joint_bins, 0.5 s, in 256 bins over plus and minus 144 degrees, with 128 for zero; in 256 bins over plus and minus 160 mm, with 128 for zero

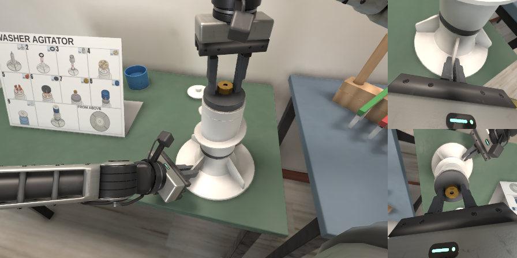R joints 102 51 -81 112 -76 104 -104, 390 -204 264, 0 0 -100, 22 98 0, 40. L joints 76 19 -112 108 -150 28 49, 365 -123 38, 21 -74 -64, -96 -28 0, 6. Torso joints 298. Base. Head -22 46. Camera 115 -30 472, 65 -26 -72, -37 -93 0

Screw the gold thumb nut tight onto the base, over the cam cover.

126 128 131 128 127 130 87 92 128 128 128 128 128 128 128 17 127 128 128 128 128 128
